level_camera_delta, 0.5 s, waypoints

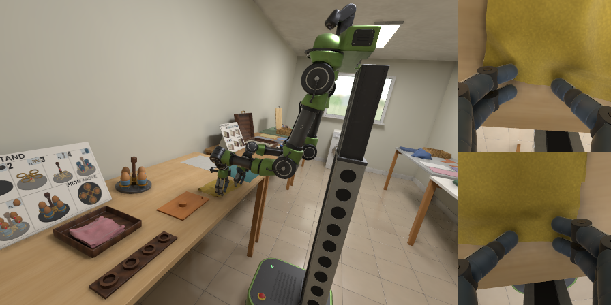R 114 535 1270, -11 99 9, 48 -3 88, 33, tips 0 -25 145, 12 25 147, -12 25 147. L 22 536 1133, 5 100 -3, 46 1 89, 33, tips 0 25 146, 12 -25 147, -12 -25 147. Base. Camera 1381, 3 26 97, 99 -11 0

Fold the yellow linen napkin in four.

R503502513500486500497t500502501i500498500m500498500 L483501485509525518497t500499500i500502500m500502500 B500499500
